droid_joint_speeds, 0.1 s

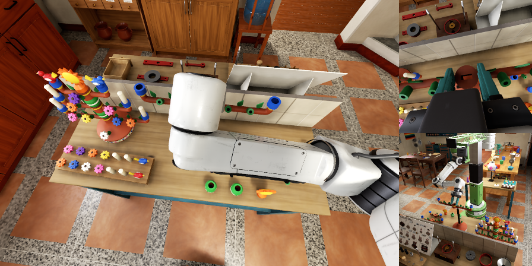R joints 17 62 -96 124 22 -100 85, 783 304 352, 63 14 -77, 22 -97 1, 43. Torso joints 599. Base. Head 20 63. Camera 502 217 720, 43 16 -89, 35 -94 0

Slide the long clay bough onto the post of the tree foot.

[-0.07, -0.09, -0.15, -0.06, -0.15, 0.02, 0.11, 0.67, 0.005, 0.000, 0.000, 0.00, 0.00, 0.00]
